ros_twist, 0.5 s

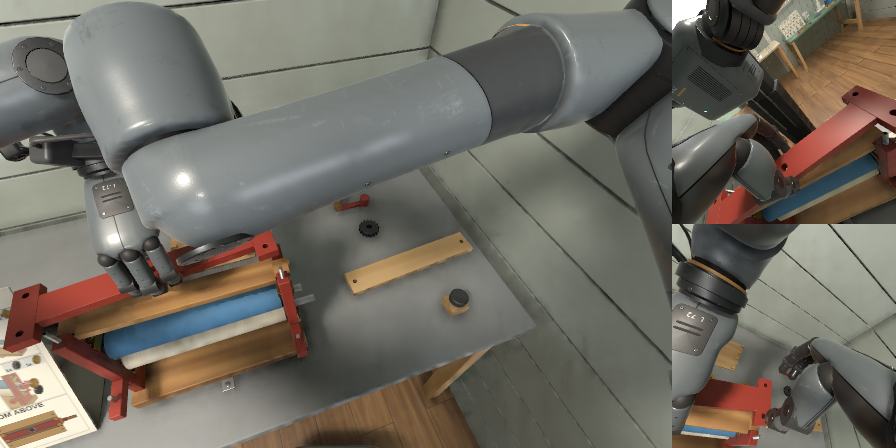R 408 120 389, 0 -2 -100, 100 2 0, 54, tips 17 12 123, 27 82 125, 6 82 124, -16 82 121. L 354 250 308, 1 0 -100, 91 40 0, 34, tips 17 -21 124, 26 -71 125, 6 -71 124, -15 -71 121. Base. Head 0 50. Camera 128 0 678, 64 0 -77, 0 -100 0

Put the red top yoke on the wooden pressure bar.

right_twist: {linear: {x: 0.000, y: 0.000, z: 0.000}, angular: {x: 0.00, y: 0.00, z: 0.00}}
right_gripper: {position: 0.054}
right_thumb: {thumb_x: 0.000, thumb_y: 0.000, thumb_z: 0.000}
right_index: {index_x: 0.000, index_y: 0.000, index_z: 0.000}
right_middle: {middle_x: 0.000, middle_y: 0.000, middle_z: 0.000}
right_ring: {ring_x: 0.000, ring_y: 0.000, ring_z: 0.000}
left_twist: {linear: {x: -0.005, y: -0.028, z: -0.001}, angular: {x: 0.00, y: 0.00, z: -0.17}}
left_gripper: {position: 0.019}
left_thumb: {thumb_x: 0.000, thumb_y: 0.000, thumb_z: 0.000}
left_index: {index_x: 0.000, index_y: 0.000, index_z: 0.000}
left_middle: {middle_x: 0.000, middle_y: 0.000, middle_z: 0.000}
left_ring: {ring_x: 0.000, ring_y: 0.000, ring_z: 0.000}
cmd_vel: {linear: {x: 0.000, y: 0.000}, angular: {z: 0.000}}
head: {pan: 0.00, tilt: 0.00}
